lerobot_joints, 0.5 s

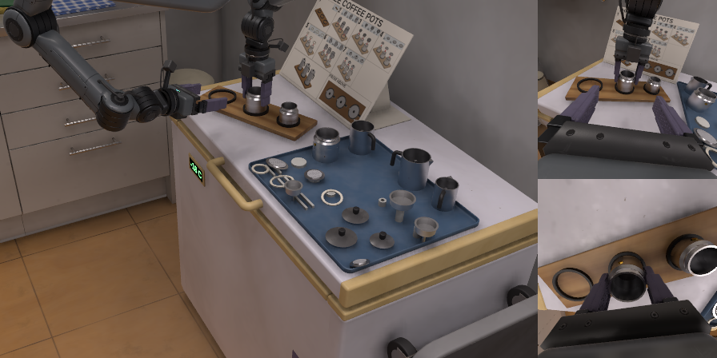R joints 63 15 -107 78 -61 -21 -1, 410 -66 58, 0 0 -100, -46 -89 0, 59. L joints 11 31 -109 95 71 -6 -153, 264 21 119, 84 -49 -23, -51 -86 0, 94. Torso joints 614. Base. Camera -1231 -519 951, 80 20 -57, 26 -97 3
{"right_j1.pos": 62.9, "right_j2.pos": 15.3, "right_j3.pos": -106.7, "right_j4.pos": 78.4, "right_j5.pos": -61.1, "right_j6.pos": -20.7, "right_j7.pos": -1.3, "right_grip.pos": 63, "left_j1.pos": 11.2, "left_j2.pos": 30.6, "left_j3.pos": -109.3, "left_j4.pos": 94.7, "left_j5.pos": 71.2, "left_j6.pos": -6.0, "left_j7.pos": -152.7, "left_grip.pos": 100, "t1.pos": 613.7, "forward.pos": 0.0, "left.pos": 0.0, "turn_left.pos": 0.0}

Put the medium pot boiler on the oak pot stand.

{"right_j1.pos": 62.7, "right_j2.pos": 15.2, "right_j3.pos": -106.8, "right_j4.pos": 77.9, "right_j5.pos": -60.8, "right_j6.pos": -20.7, "right_j7.pos": -1.5, "right_grip.pos": 78, "left_j1.pos": 11.2, "left_j2.pos": 30.6, "left_j3.pos": -109.3, "left_j4.pos": 94.7, "left_j5.pos": 71.2, "left_j6.pos": -6.0, "left_j7.pos": -152.6, "left_grip.pos": 100, "t1.pos": 613.7, "forward.pos": 0.0, "left.pos": 0.0, "turn_left.pos": 0.0}
